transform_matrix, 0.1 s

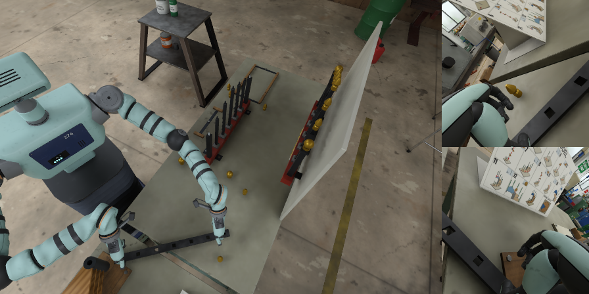R 487 -88 64, -3 -1 -100, 84 -54 -2, 26, tips 13 12 91, 13 66 91, 5 37 63. L 681 207 47, -1 -1 -100, -83 55 0, 26, tips 13 -12 90, 13 -66 91, 5 -37 62. Base. Camera 814 38 1015, -35 42 -84, 73 68 4
right matrix: 0.542 0.840 -0.029 0.487 0.840 -0.543 -0.005 -0.088 -0.020 -0.021 -1.000 0.064; gripper: 0.026; thumb: 0.013 0.012 0.091; index: 0.013 0.066 0.091; middle: 0.005 0.037 0.063
left matrix: -0.551 -0.834 -0.008 0.681 -0.834 0.551 -0.008 0.207 0.011 0.002 -1.000 0.047; gripper: 0.026; thumb: 0.013 -0.012 0.090; index: 0.013 -0.066 0.091; middle: 0.005 -0.037 0.062
base: 0.000 0.000 0.000

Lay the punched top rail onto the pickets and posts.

right matrix: 0.549 0.836 -0.014 0.488 0.836 -0.549 -0.011 -0.086 -0.017 -0.005 -1.000 0.053; middle: 0.005 0.037 0.062
left matrix: -0.551 -0.834 -0.008 0.681 -0.834 0.551 -0.007 0.207 0.010 0.002 -1.000 0.048; gripper: 0.027; thumb: 0.013 -0.012 0.091
